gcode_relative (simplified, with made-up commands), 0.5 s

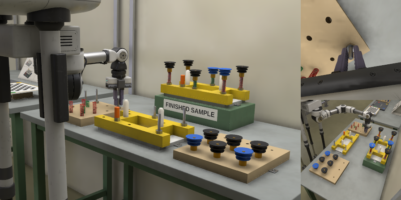R 746 311 29, 0 1 -100, 92 -39 0, 15. Base. Camera -397 -976 407, 71 67 -21, 69 -72 2

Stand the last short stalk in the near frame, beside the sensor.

G91 G1 X0.0 Y-0.1 Z14.8 A0.0 B0.0 C0.0 S0.0
